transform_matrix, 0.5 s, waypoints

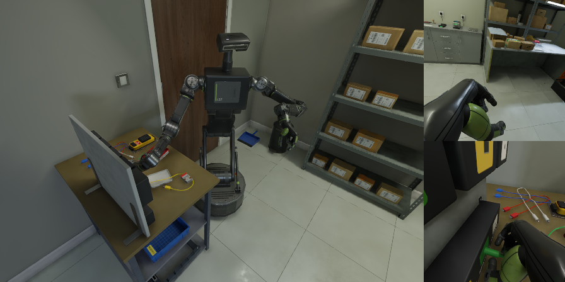R 517 -590 43, 37 -41 -83, -73 -68 1, 13, tips 17 27 106, 17 67 108, 7 44 72, -10 41 62, -22 40 57. L 484 271 241, 55 -45 -70, -63 -77 0, 19, tips 15 -23 124, 15 -71 125, 7 -44 74, -10 -40 66, -22 -39 59. Base. Camera 1308 -200 909, -80 8 -60, 7 100 3
right matrix: 0.574 -0.729 0.373 0.517 -0.606 -0.685 -0.405 -0.590 0.551 0.007 -0.835 0.043; gripper: 0.013; thumb: 0.017 0.027 0.106; index: 0.017 0.067 0.108; middle: 0.007 0.044 0.072; ring: -0.010 0.041 0.062; little: -0.022 0.040 0.057
left matrix: 0.544 -0.634 0.550 0.484 -0.448 -0.774 -0.449 0.271 0.710 -0.002 -0.704 0.241; gripper: 0.019; thumb: 0.015 -0.023 0.124; index: 0.015 -0.071 0.125; middle: 0.007 -0.044 0.074; ring: -0.010 -0.040 0.066; little: -0.022 -0.039 0.059
base: 0.000 0.000 0.000

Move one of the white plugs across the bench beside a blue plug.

right matrix: 0.574 -0.729 0.373 0.510 -0.606 -0.685 -0.405 -0.582 0.550 0.007 -0.835 0.057; gripper: 0.012; index: 0.017 0.066 0.108; middle: 0.006 0.043 0.074; ring: -0.010 0.041 0.065; little: -0.021 0.040 0.059
left matrix: 0.543 -0.634 0.551 0.484 -0.447 -0.774 -0.449 0.271 0.711 -0.003 -0.704 0.241; little: -0.021 -0.039 0.060
base: 0.000 0.000 0.001
